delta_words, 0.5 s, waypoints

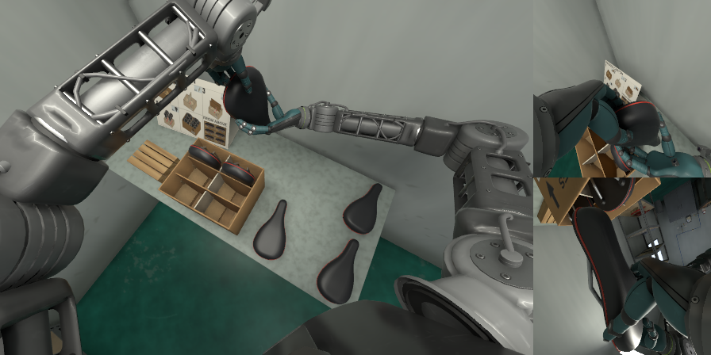R -42 443 403, -78 -45 43, -59 31 -75, 96, tips 16 -13 123, 22 106 123, 4 111 123, -12 108 121. L -65 361 392, 32 95 7, 73 -20 -65, 33, tips 15 -20 125, 24 -68 126, 7 -67 126, -10 -40 66. Base. Head -30 68. Camera 897, 0 93 38, 100 0 0

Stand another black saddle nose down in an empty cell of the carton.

R left 1 up 1 away 1 close 5t497535504i498482503m500489501r502488502 L right 1 down 1 close 19t504460485i498520494m499520492r500500498 B500500500 E499500
